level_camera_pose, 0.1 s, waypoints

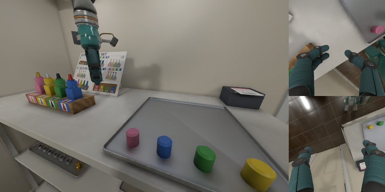R 429 -162 -66, 1 100 0, -78 0 63, 126, tips 0 -75 146, 12 74 147, -12 74 147. L -161 56 327, 0 100 0, 45 0 -89, 39, tips 0 29 145, 12 -28 147, -12 -27 147. Base. Head 39 20. Camera 206, 0 34 94, 100 0 0
R607460233501600500422500563126t500500500i500500500m500500500 L460514332500600500545500411039t500500500i500500500m500500500 B500500500 E500500

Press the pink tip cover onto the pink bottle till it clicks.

R607460233500600500422500563126 L465515329501600500552500415040
